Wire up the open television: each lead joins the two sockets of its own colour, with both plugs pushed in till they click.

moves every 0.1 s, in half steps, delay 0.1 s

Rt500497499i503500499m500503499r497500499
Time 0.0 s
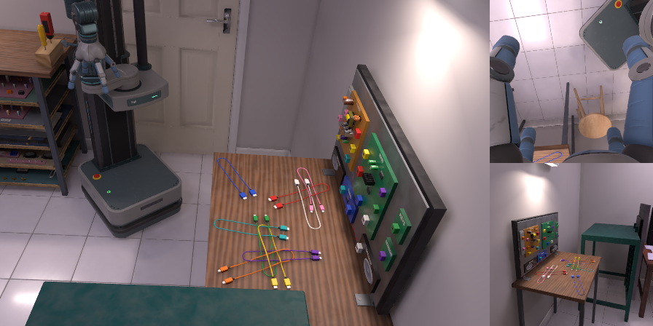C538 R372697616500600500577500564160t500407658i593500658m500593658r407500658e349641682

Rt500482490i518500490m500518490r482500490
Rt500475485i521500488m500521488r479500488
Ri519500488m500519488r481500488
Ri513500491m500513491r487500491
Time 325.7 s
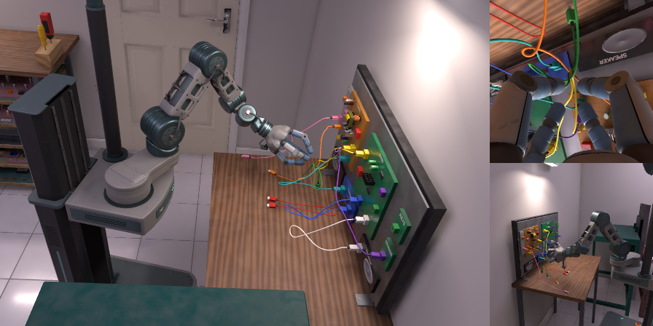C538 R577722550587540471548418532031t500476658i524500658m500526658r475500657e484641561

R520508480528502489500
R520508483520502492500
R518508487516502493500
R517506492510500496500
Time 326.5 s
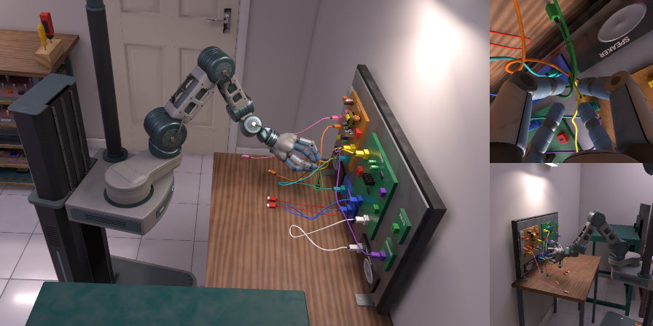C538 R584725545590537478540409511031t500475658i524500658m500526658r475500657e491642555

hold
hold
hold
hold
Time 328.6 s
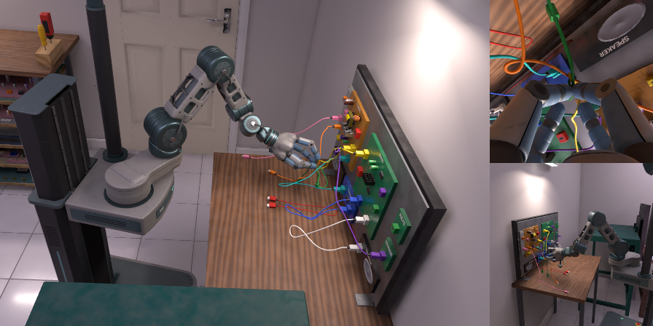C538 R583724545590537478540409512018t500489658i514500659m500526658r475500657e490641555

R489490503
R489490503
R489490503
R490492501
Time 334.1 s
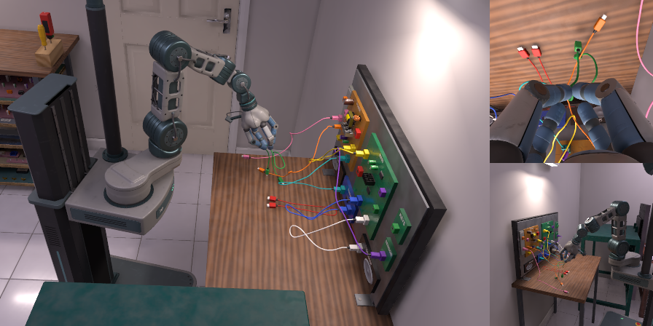C538 R541717560546588489577467554017t500489658i514500659m500526658r475500657e458625536

R497446508503502508500
R496444504503504508500
R494442500503504508500
R493440496503504508500
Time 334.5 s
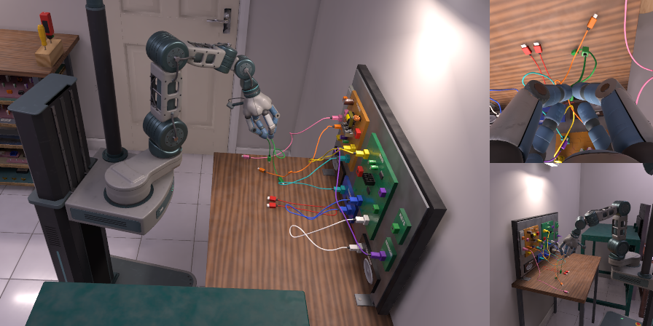C538 R540706562541591489580470552017t500489658i514500659m500526658r475500657e456625534

R493438493503506508500
R492438489501506510500
R490440490501506510500
R492446491503506508500
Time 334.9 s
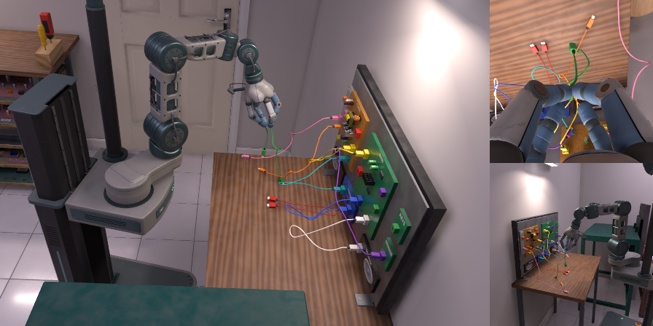C538 R538693560534593490584474549017t500489658i514500659m500526658r475500657e455625533

R496456493501504507500
R499476496
R499494499499502501500
hold
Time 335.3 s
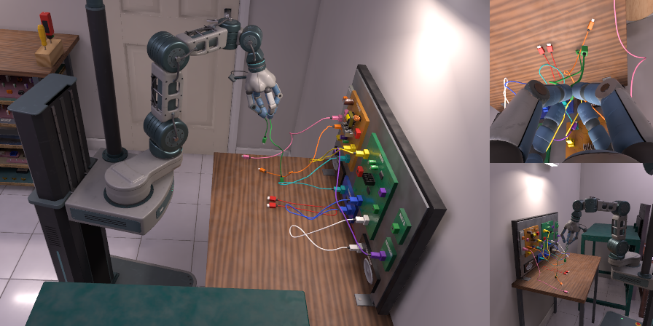C538 R536684559529595491586478546017t500489658i514500659m500526658r475500657e457625534

hold
hold
hold
hold
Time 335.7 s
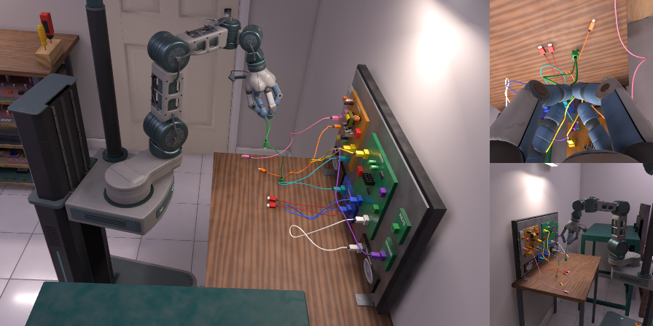C538 R536684559529595490586478545017t500489658i514500659m500526658r475500657e457625534

hold
hold
hold
hold
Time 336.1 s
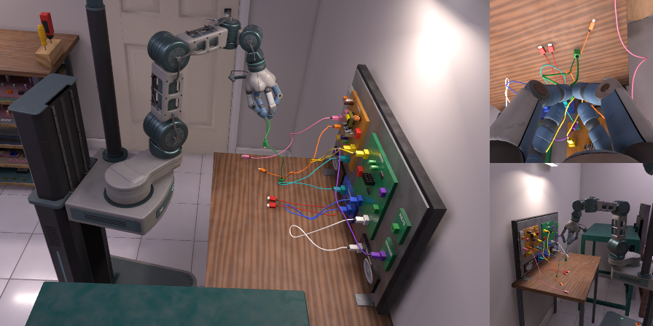C538 R536684559529595490586478545017t500489658i514500659m500526658r475500657e457625534

hold
hold
R493478493499496493500
R482456484497494486500
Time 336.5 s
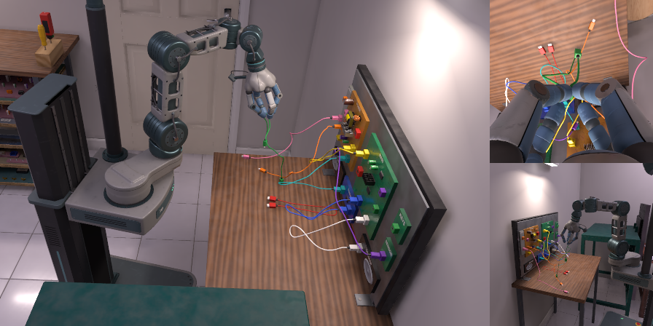C538 R536684559529595490586478545017t500489658i514500659m500526658r475500657e457625534

R472438477494492480500
R469434469493492479500
R470442453492498480500
R470454436493506484500
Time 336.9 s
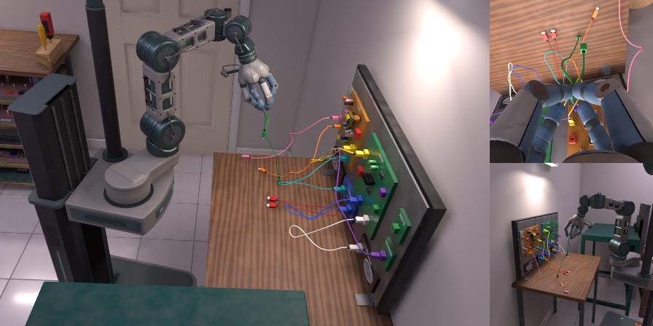C538 R532674555540591489581470550017t500489658i514500659m500526658r475500657e448625532

R472474424494514489500
R478490415496518493500e460508480
R480502412497522497500e460508489
R480506415499522499500e465508493
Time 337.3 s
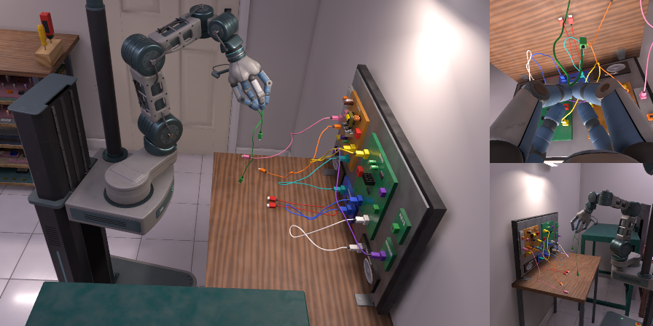C538 R526666539549585483581463546017t500489658i514500659m500526658r475500657e439626527

R480514424500522500500
R482520428500520503500
R485524436500518503500
R485528445501518504500
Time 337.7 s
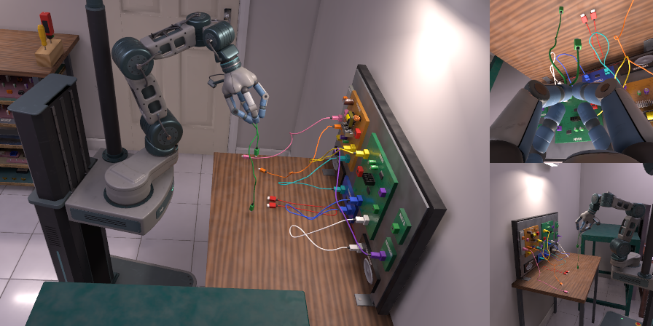C538 R522668522546585476587463533017t500489658i514500659m500526658r475500657e433628524

R483530449501518504500
R485530450501516504500
R486532452503516503500
R489534452504518504500
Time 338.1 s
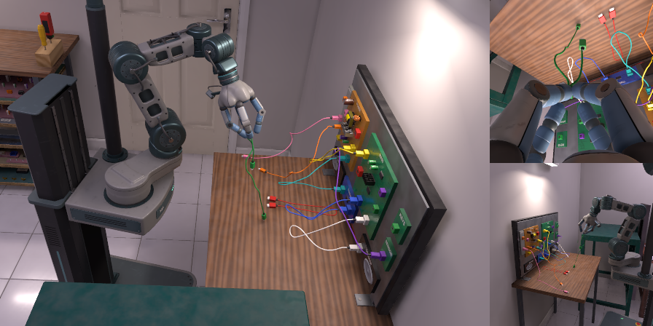C538 R519674511540587471591465522017t500489658i514500659m500526658r475500657e430630521

R492536452504518504500
R494538452504516504500
R497542452504516504500
R499542453504518504500
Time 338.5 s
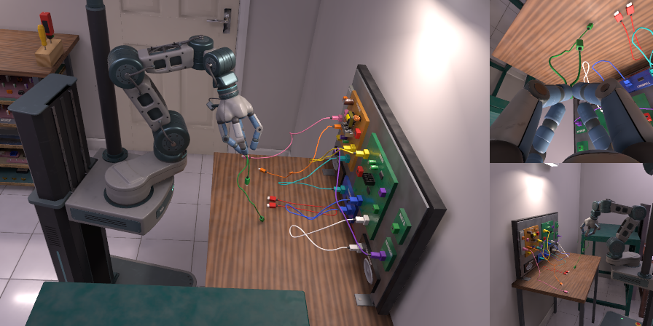C538 R517682501534589469594467509017t500489658i514500659m500526658r475500657e429632518

R501544453504518504500
R501544453504518504500
R503544455504516504500
R504542456504516504500
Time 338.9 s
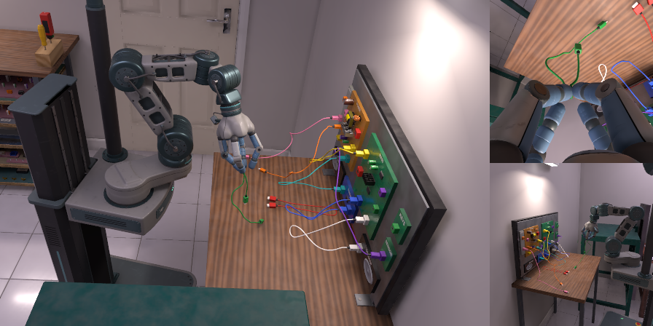C538 R517692491527591468595470495017t500489658i514500659m500526658r475500657e432633516

R510542459506516503500
R513542462504516501500
R516540465504514501500
R518538468504514501500
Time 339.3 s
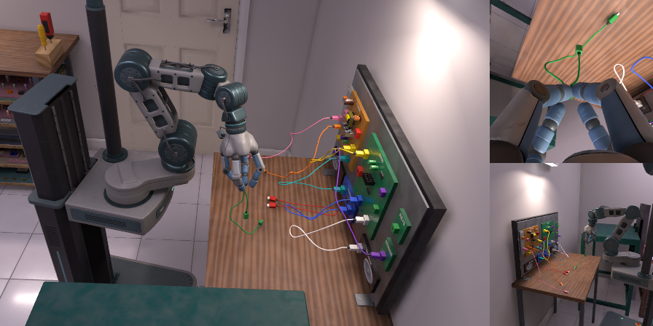C538 R519701482521592468595473483017t500489658i514500659m500526658r475500657e437632515

R523536469503514500500
R524534470500514500500
R524534473500512500500
R524534473501512499500
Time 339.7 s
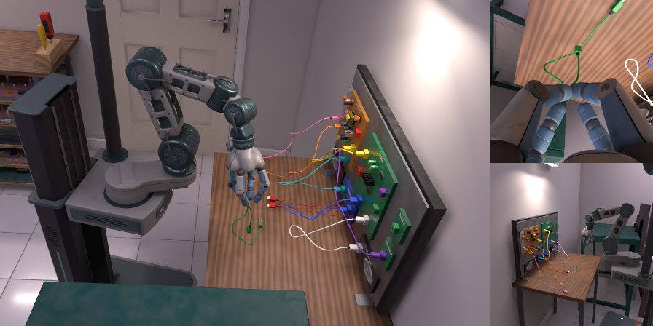C538 R523709475516593468593475473017t500489658i514500659m500526658r475500657e447628512

R523534472501512499500
R521532473500512500500
R520532475500510500500
R517534475500508500500
